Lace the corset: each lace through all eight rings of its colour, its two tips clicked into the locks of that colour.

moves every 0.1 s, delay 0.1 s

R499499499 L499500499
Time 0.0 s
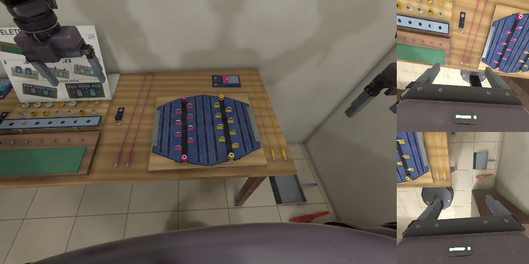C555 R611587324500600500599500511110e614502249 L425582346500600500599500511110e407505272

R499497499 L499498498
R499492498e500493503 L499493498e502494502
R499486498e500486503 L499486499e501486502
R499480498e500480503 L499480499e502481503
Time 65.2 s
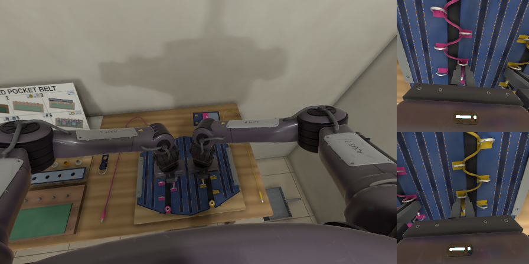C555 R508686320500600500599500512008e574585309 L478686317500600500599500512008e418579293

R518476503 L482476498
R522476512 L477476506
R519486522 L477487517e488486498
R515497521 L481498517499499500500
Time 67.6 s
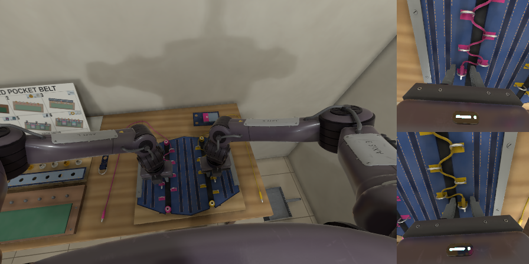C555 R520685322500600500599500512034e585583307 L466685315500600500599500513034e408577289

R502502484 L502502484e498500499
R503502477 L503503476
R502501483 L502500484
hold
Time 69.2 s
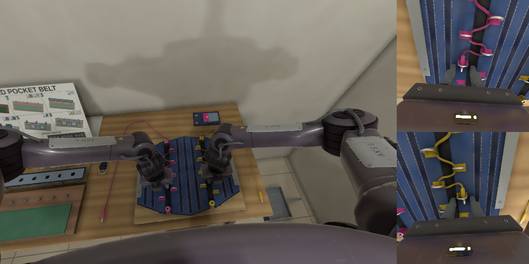C555 R520686315500600500599500512034e587584305 L467686308500600500599500513034e406578288

hold
hold
hold
hold
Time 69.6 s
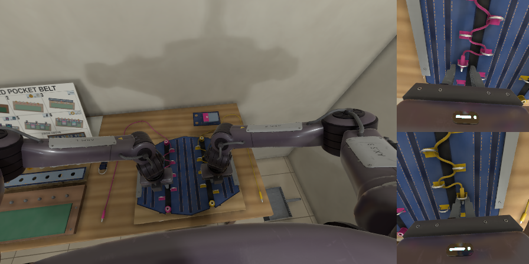C555 R520686315500600500599500512009e586584305 L467686309500600500599500513034e406578288

hold
hold
hold
hold
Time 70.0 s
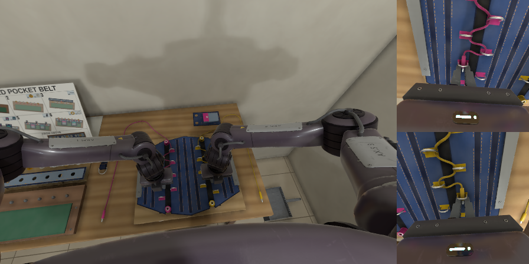C555 R520686315500600500599500512008e586584306 L467686309500600500599500513008e406578288

R501499494 L501500495
R503499481 L503500482
R504499473e506501497 L503499473
R503499482 L502499481
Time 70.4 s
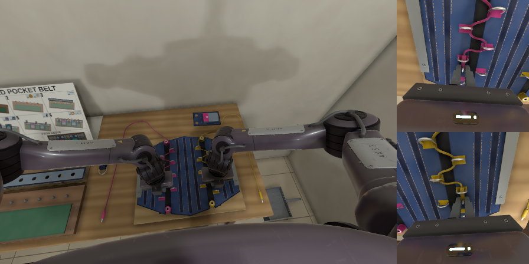C555 R521686308500600500599500512008e588585304 L467686302500600500599500513008e405578286

R500499494
L500500499
hold
hold
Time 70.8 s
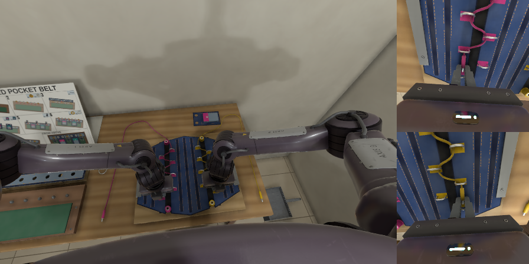C555 R521686308500600500599500512008e588585304 L468686301500600500599500513008e405579286

hold
R500499499500500500510 L500499499500500500510
hold
hold
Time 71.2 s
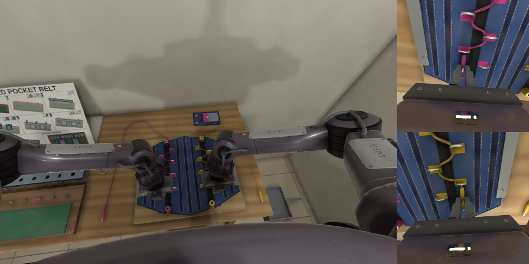C555 R521686308500600500599500512008e588585305 L467686301500600500599500513015e405579286

hold
hold
hold
hold
R499499508 L499500508
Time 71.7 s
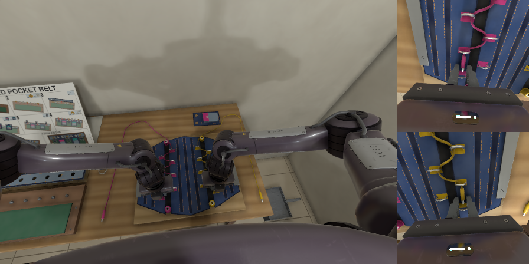C555 R521686308500600500599500512018e588585304 L467686301500600500599500513018e405579286

R498500521 L498500520
R498500520 L498500519
L499500508
R500499500
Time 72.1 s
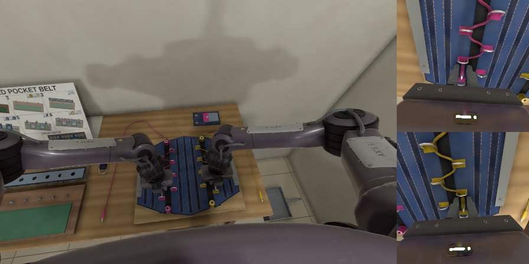C555 R521686314500600500599500512018e587584305 L467686308500600500599500513018e406578287

L501498497501501500500
hold
R500500498501500500482 L500500499500500500482
R500500499 L499500500
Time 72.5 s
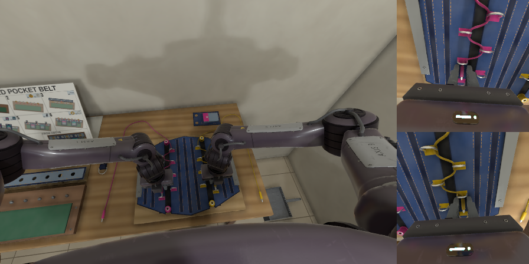C555 R521686315500600500599500512018e587584306 L467686308500600500599500512018e406578287

hold
hold
hold
hold
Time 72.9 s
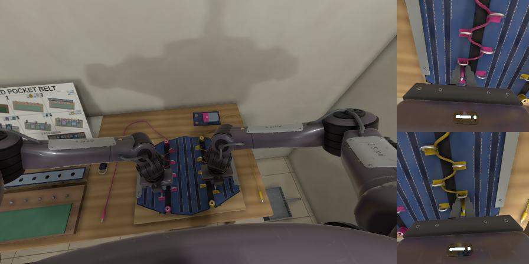C555 R521686314500600500599500512009e587584305 L467686307500600500599500512009e406578287

hold
R493490499 L508490501e505494506
R482476499 L518476503e511491511
R476476506 L521476512e516491514
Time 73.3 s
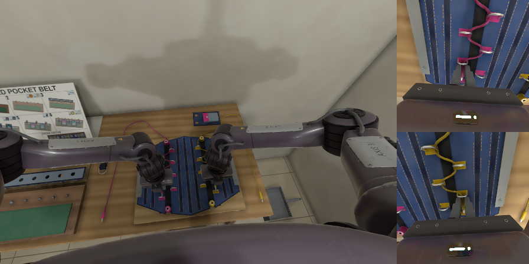C555 R519684314500600500599500512008e586584306 L468684308500600500599500512008e407577288

R476487517 L519487523
R481497518 L515497523
R486503511 L511504513
R493509503 L506510504501500500500
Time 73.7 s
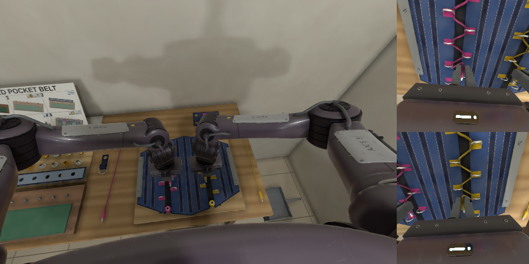C555 R510678320500600500599500512008e577582310 L476678316500600500599500512008e414575293

R498514498 L502514499
R500514496 L500513496
R500511495 L500510496
R502506488e501501499 L502506488
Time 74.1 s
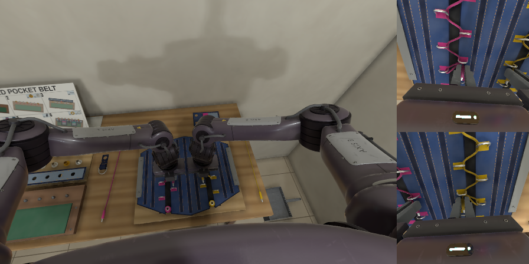C555 R508684320500600500599500512008e574585309 L478684316500600500599500512008e417579294

R503502477 L503502477
R503500478 L502499478
L501499489
R501499497
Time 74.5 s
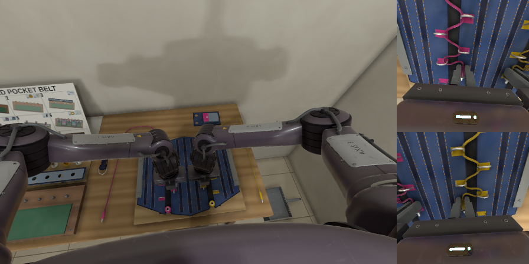C555 R509685313500600501599500512008e576586308 L479685309500600501599500512008e415580292

L500500499
R500499500500500500526 L500500499500500500526
hold
hold
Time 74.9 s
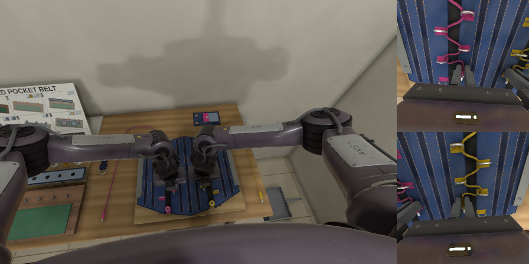C555 R509685313500600500599500512008e576586308 L479685309500600500599500512008e416580292

L500499499
hold
hold
R501500499
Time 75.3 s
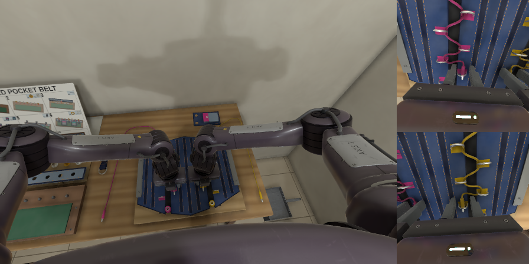C555 R509685313500600501599500512034e576586308 L479685309500600500599500512034e416580292

R502501490 L501500490
R503502477 L503502478e499502499
R502502478 L503502479
L502500490500500500500
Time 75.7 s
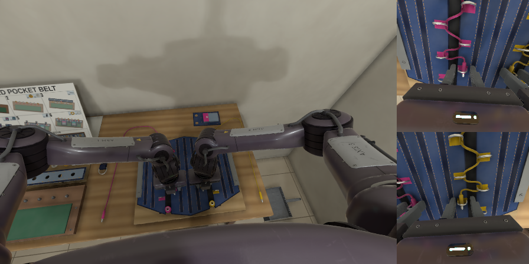C555 R509686308500600500599500512034e577587307 L479686304500600500599500512034e415581291

hold
R500500500 L499500500
hold
hold
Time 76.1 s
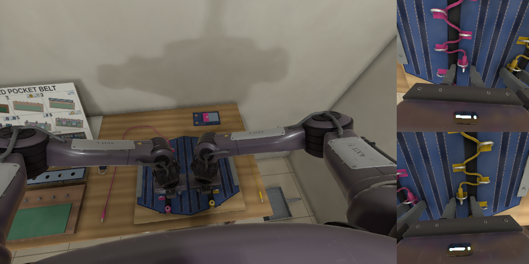C555 R509686306500600501599500512034e578588307 L479686303500600500599500512034e415581291

hold
hold
hold
hold
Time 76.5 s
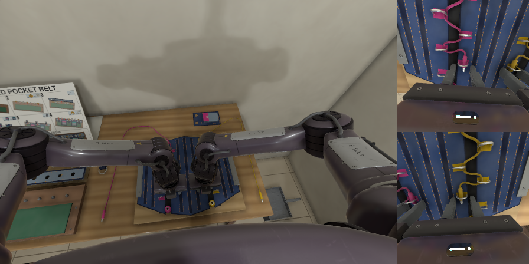C555 R509686306500600501599500512034e578588307 L479686303500600500599500512034e415581291

R500499500499500500466 L500500499500500500466
R500499499
hold
hold
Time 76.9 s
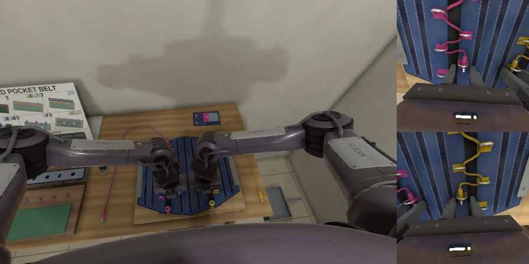C555 R509686306500600500599500512034e578588307 L479686302500600500599500512034e415581291

hold
hold
hold
hold
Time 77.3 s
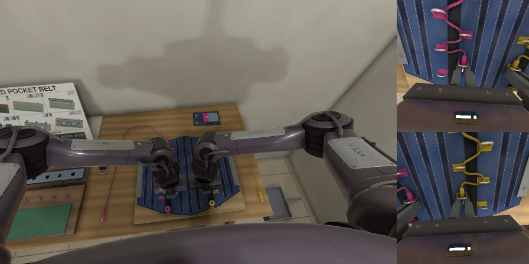C555 R509686306500600500599500512008e578588307 L479686302500600500599500512008e415581291

hold
R502500489 L502499489
R504499475 L503499475
R504499475 L503499476
L502499488
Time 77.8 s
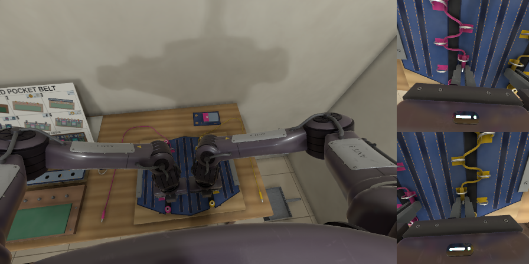C555 R510686301500600499599500512008e579589305 L480686297500600500599500512008e414582290

R500500498e499497502 L500499497
hold
hold
R500499499
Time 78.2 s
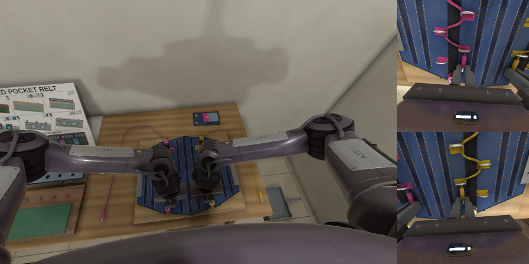C555 R510686299500600500599500512008e579589306 L480686295500600500599500512008e414583290

R500499498501500500510 L500499499500500500510
hold
hold
hold
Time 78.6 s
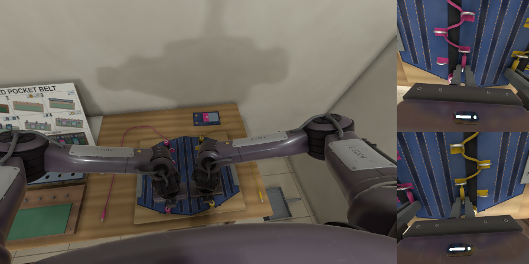C555 R510686299500600500599500512008e579589306 L480686295500600500599500512008e414583290

hold
hold
R500499500
R499500509 L499500508
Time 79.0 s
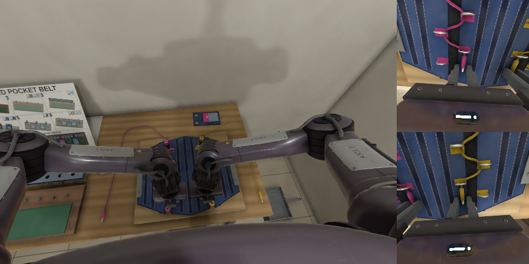C555 R510686299500600500599500512018e579589306 L480686295500600500599500512018e414583290

R498500521 L498500520
R498500520 L498500520
hold
hold
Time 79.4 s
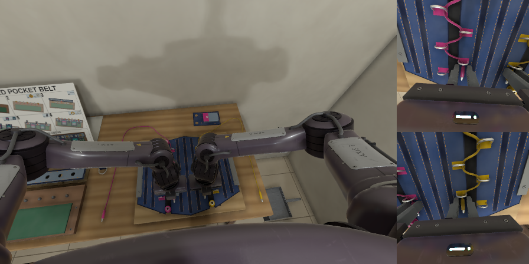C555 R510686305500600500599500512018e578588306 L479686302500600500599500512018e415582291

hold
R500499498
hold
R500500500500500500482 L500500500500500500482
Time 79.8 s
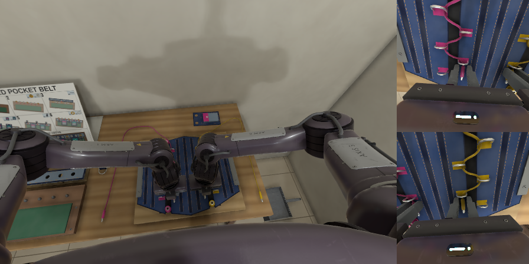C555 R510686306500600500599500512018e578588307 L479686302500600500599500512018e414582291

hold
hold
hold
hold
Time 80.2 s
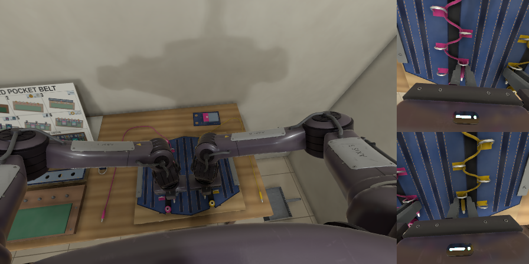C555 R510686305500600500599500512009e578588307 L480686302500600500599500512009e415582291

hold
R503495500 L497495499
R513482502 L487483499e487486499
R521474507 L479475502
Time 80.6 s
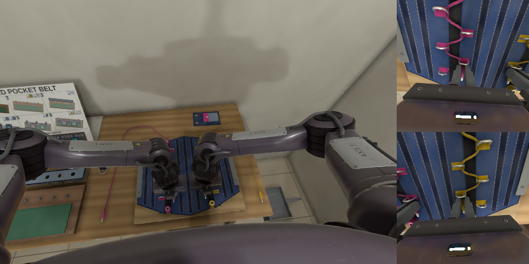C555 R512683306500600500599500512008e581586307 L477683301500600500599500512008e412579290

R520481517 L476481512
R517493524 L478492519
R513501519 L482501516
R509507510 L489507507
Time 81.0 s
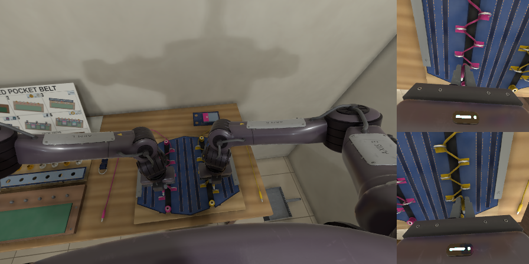C555 R519678314500600500599500512008e587582307 L469678308500600500599500512008e406575289

R505512502e499501500 L495512500
R501514497 L499514497
R500512497 L501512496
R501509492 L501508492
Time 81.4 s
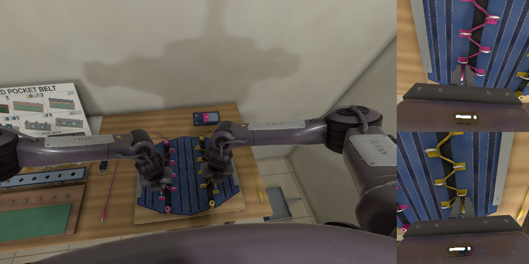C555 R521684315500600500599500512008e587582306 L467683308500600500599500512008e405577287

R502504481 L503504482e498502498
R503500475 L503500476e498501498
R502499483 L502499483
hold
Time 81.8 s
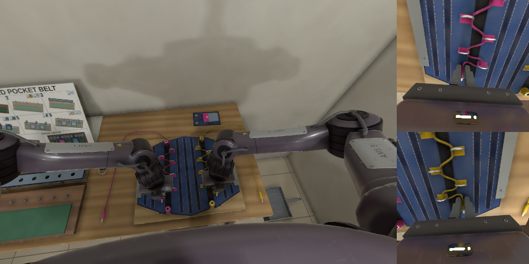C555 R521685307500600501599500512008e589584304 L468685301500600500599500512008e405578286

hold
R500499500
hold
hold
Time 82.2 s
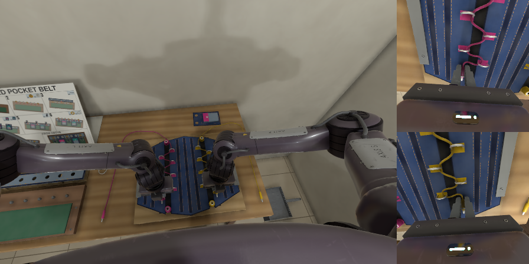C555 R521685307500600500599500512008e589584304 L468685300500600500599500512008e405578286

R500500499500500500526 L500499498500500500526
R500500499
hold
hold
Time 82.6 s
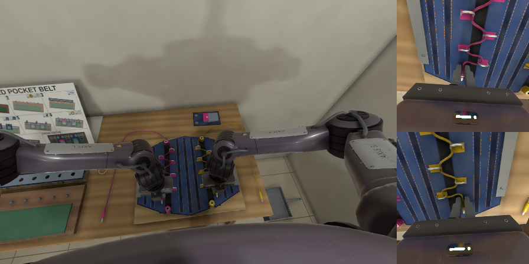C555 R521685307500600500599500512015e589585304 L468685300500600500599500512008e405578286

hold
hold
hold
hold
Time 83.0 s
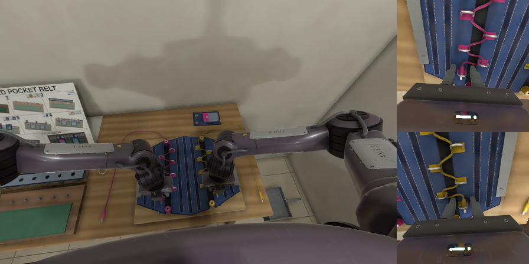C555 R521685307500600500599500512034e589585304 L468685300500600500599500512034e405578286

R501500495 L500500496
R502501484 L502501484
R503502477 L503502476
R502501483 L502501483
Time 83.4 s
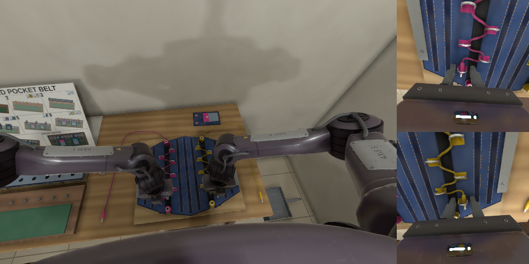C555 R522686301500600500599500512034e590586303 L468686295500600500599500512034e404580285

hold
L500500500
hold
hold
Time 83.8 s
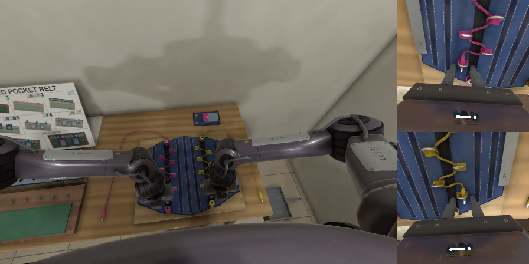C555 R522686300500600500599500512034e590586303 L468686294500600500599500512034e404580285

hold
hold
R501500499500500500466 L500499498501500500466
hold
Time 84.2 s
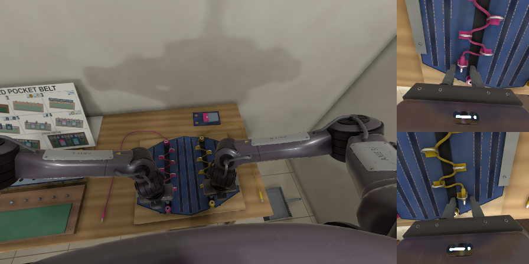C555 R522686300500600500599500512034e590586303 L468686294500600500599500512034e404580285

L500500499500500500500
R500499499 L500500500
hold
hold
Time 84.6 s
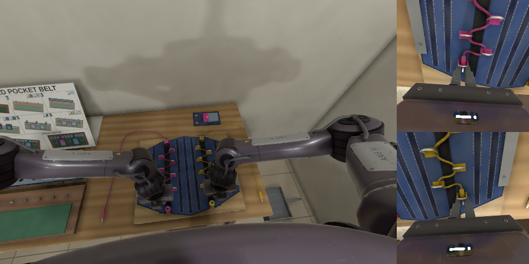C555 R522686300500600500599500512009e590586303 L468686294500600500599500512009e404580285

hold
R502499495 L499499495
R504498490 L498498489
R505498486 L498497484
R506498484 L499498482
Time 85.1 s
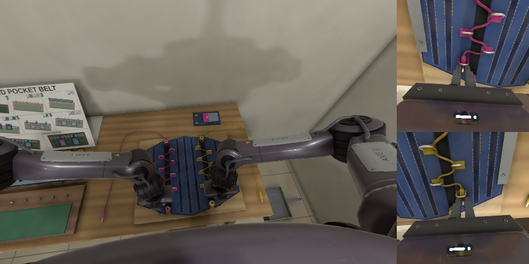C555 R523686298500600500599500513008e592586302 L468685291500600500599500512008e402580283

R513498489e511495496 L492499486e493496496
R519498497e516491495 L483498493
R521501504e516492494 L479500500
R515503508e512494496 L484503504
